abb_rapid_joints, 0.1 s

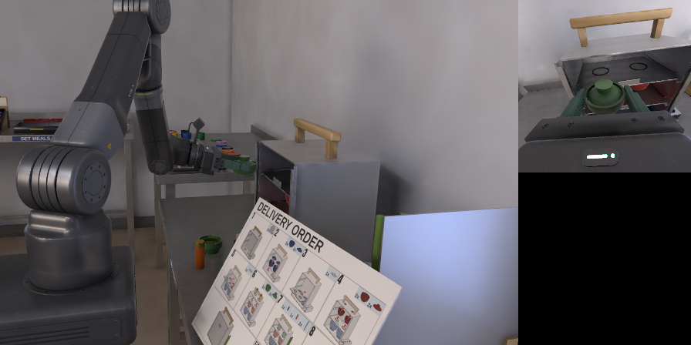R joints -59 50 111 -111 71 -18, 475 361 1020, 98 -8 -20, -9 -100 0, 70. Torso joints 508. Base. Camera 169 -844 1306, 27 93 -24, 96 -27 3
MoveAbsJ [-59.4,49.9,110.9,-110.8,70.6,-18.0], vmax, fine, tool0;
g_MoveTo 70.4;
Set_torso [507.9];
Set_base [0.0,0.0,0.0];

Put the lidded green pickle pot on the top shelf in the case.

MoveAbsJ [-56.1,50.9,108.6,-113.5,69.1,-18.9], vmax, fine, tool0;
g_MoveTo 60.5;
Set_base [0.0,0.1,0.0];
